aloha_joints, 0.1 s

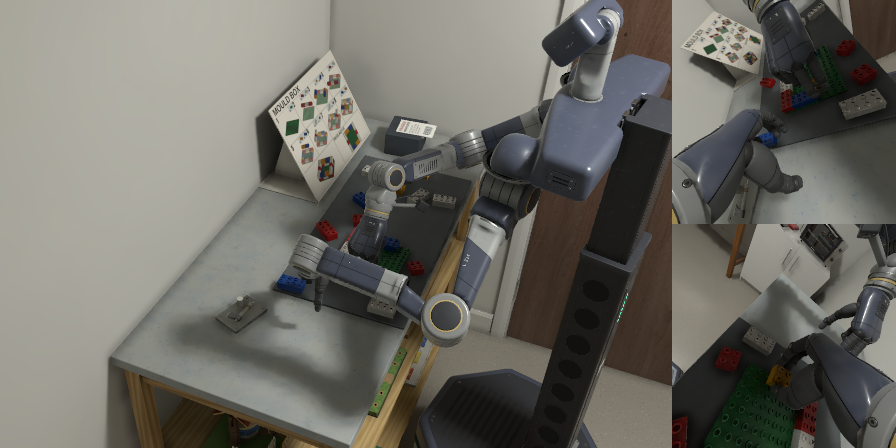R joints -20 57 -61 61 67 -63 -34, 364 256 63, 0 0 -100, -19 98 0, 26, tips 15 26 124, 24 67 126, 6 67 125, -10 43 55, -22 42 51. L joints 87 59 -77 82 92 -84 -71, 411 402 80, 0 1 -100, -50 87 1, 72, tips 14 -3 124, 24 -90 125, 6 -90 126, -10 -40 66, -21 -39 59. Torso joints 603. Base. Camera -300 1441 1269, 43 -66 -62, -83 -56 3
[1.526, 1.027, -1.350, 1.431, 1.600, -1.469, -1.238, 0.75, 0.014, -0.003, 0.124, 0.024, -0.090, 0.125, 0.006, -0.090, 0.126, -0.010, -0.040, 0.066, -0.021, -0.039, 0.059, -0.357, 0.992, -1.072, 1.071, 1.173, -1.106, -0.589, 0.27, 0.015, 0.026, 0.124, 0.024, 0.067, 0.126, 0.006, 0.067, 0.125, -0.010, 0.043, 0.055, -0.022, 0.042, 0.051, 0.603, 0.000, 0.000, 0.000]

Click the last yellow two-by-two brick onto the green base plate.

[1.526, 1.027, -1.350, 1.432, 1.599, -1.469, -1.238, 0.75, 0.014, -0.003, 0.124, 0.024, -0.090, 0.125, 0.006, -0.090, 0.126, -0.010, -0.040, 0.065, -0.021, -0.039, 0.059, -0.349, 0.983, -1.075, 1.088, 1.167, -1.101, -0.596, 0.12, 0.017, 0.048, 0.117, 0.022, 0.055, 0.122, 0.006, 0.056, 0.121, -0.010, 0.043, 0.055, -0.021, 0.041, 0.052, 0.603, 0.000, 0.000, 0.000]
